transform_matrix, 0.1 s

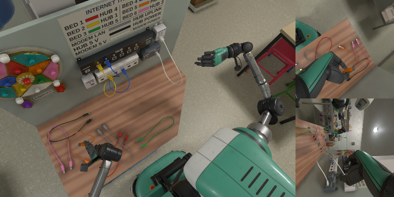R 511 -315 323, 67 53 -52, -39 84 37, 17, tips 15 25 124, 15 70 125, 6 43 74, -10 40 66, -21 39 59. L 467 345 190, 87 20 -44, 48 -23 85, 1, tips 16 -35 124, 16 -57 126, 7 -46 62, -10 -43 56, -22 -42 51. Base. Camera 237 261 1099, 28 -29 -92, -55 -83 9
right matrix: -0.636 -0.387 0.668 0.511 0.045 0.845 0.533 -0.315 -0.771 0.369 -0.519 0.323; gripper: 0.017; thumb: 0.015 0.025 0.124; index: 0.015 0.070 0.125; middle: 0.006 0.043 0.074; ring: -0.010 0.040 0.066; little: -0.021 0.039 0.059
left matrix: -0.071 0.484 0.872 0.467 0.953 -0.226 0.203 0.345 0.296 0.845 -0.445 0.190; gripper: 0.001; thumb: 0.016 -0.035 0.124; index: 0.016 -0.057 0.126; middle: 0.007 -0.046 0.062; ring: -0.010 -0.043 0.056; little: -0.022 -0.042 0.051
base: 0.000 0.000 0.000

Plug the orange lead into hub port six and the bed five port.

right matrix: -0.636 -0.387 0.668 0.511 0.045 0.845 0.532 -0.315 -0.771 0.369 -0.520 0.323; thumb: 0.015 0.024 0.124
left matrix: 0.123 0.349 0.929 0.471 0.962 -0.271 -0.026 0.344 0.243 0.897 -0.369 0.205; gripper: 0.000; thumb: 0.017 -0.048 0.120; index: 0.018 -0.043 0.121; middle: 0.007 -0.045 0.063; ring: -0.010 -0.042 0.056; little: -0.022 -0.041 0.051
